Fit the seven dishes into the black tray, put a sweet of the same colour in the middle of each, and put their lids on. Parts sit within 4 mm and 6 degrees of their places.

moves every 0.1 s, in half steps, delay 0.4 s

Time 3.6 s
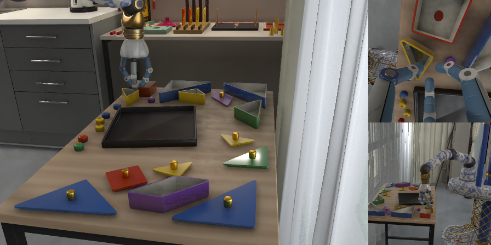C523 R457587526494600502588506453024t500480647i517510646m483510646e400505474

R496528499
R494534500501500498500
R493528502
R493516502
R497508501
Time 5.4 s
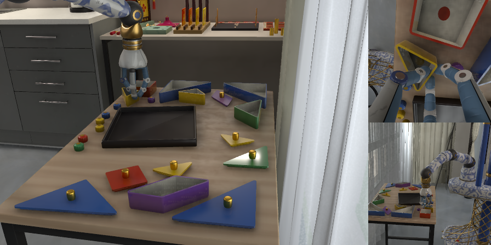C523 R455595526495600502588506453008t500493646i512508648m488508648e400506475

hold
hold
R499484497
R498468493
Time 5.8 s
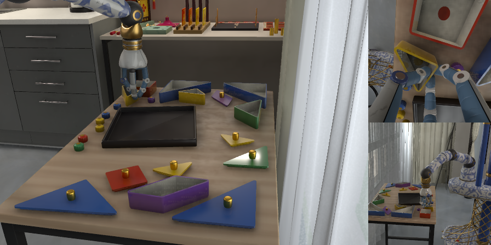C523 R455596526495600502588506453005t500494646i510508648m490508648e400506475

R500454475500506500500
R501448454500510500500
R500458426499516502500
R500472405499520502500
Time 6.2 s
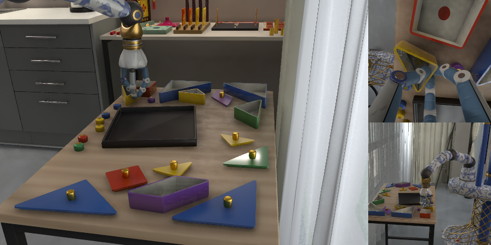C523 R455595526495600502588506453005t500494645i510507647m489507647e399505475

R500486392500522500500
R501496391500522500500
R500502399497522501500
R500504411497520501500
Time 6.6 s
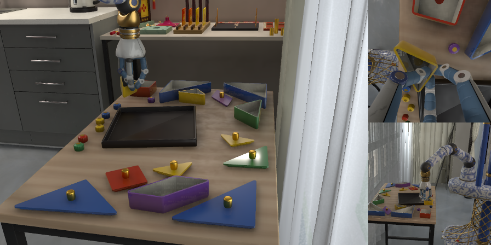C523 R455585516495600503584506446005t500494645i510507647m489507647e398493469

R499508434499514502500
R499508458500508500500
R500506481498504499500
hold
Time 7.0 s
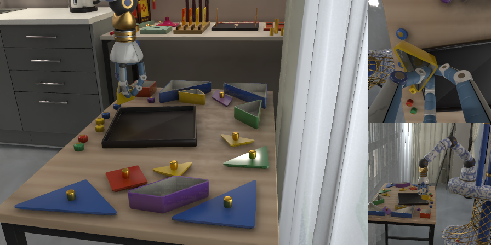C523 R456584494496600504574506433005t500494645i510507647m489507647e396481457

R500500500
hold
hold
R500502500497500497500
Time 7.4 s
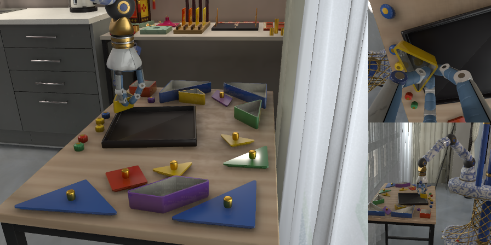C523 R456585484496600504569505428005t500494645i510507647m489507647e396478453

R499508502492500493500
R499514504487500487500
R499520504485500487500
R497526501489500490500
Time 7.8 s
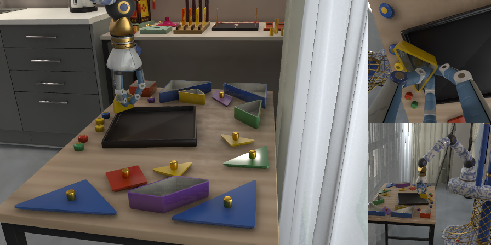C523 R456585484496600503569505428005t500494645i510507647m489507647e396478453

R497530501
R496526499
R498518499
R498510499
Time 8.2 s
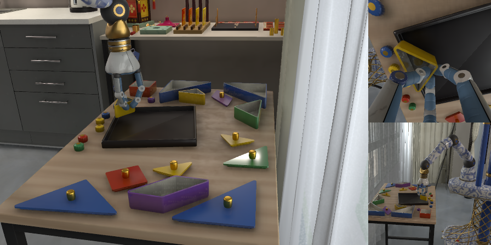C523 R456589484504600494569493428005t500494645i510507647m490507647e394478458

hold
hold
Rt500501500i500499500m500499500
hold
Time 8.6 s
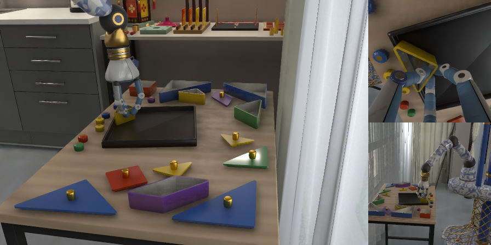C523 R455594484506600493569491428005t500494645i510507647m490507647e394480461

Rt500499500i501500500m499500500
hold
Rt500498499i502500499m498500499
Rt500498500
Rt500493500i505502500m494502500
Rt500489501i508503500m492503500
Rt500491501i506502500m495502500
Ri502500500m498500500
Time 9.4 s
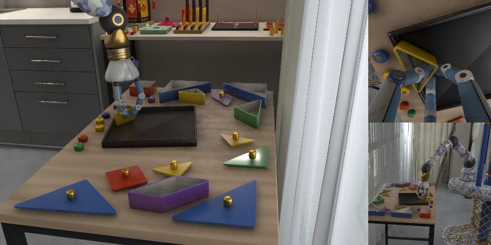C523 R455594484506600493569491428010t500491645i512509647m488509647e394481461

hold
Rm501499500
R503496499
R503486497
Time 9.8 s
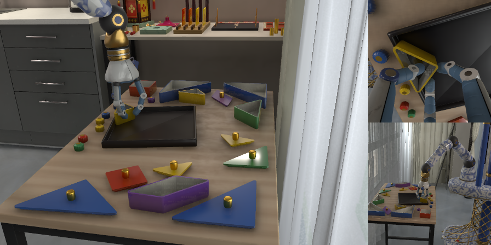C523 R455594484506600493569491428025t500481646i518511647m482511647e394481461

R501472496
R501456484
R504446468
R510458438501498503500
R515478410503494503500
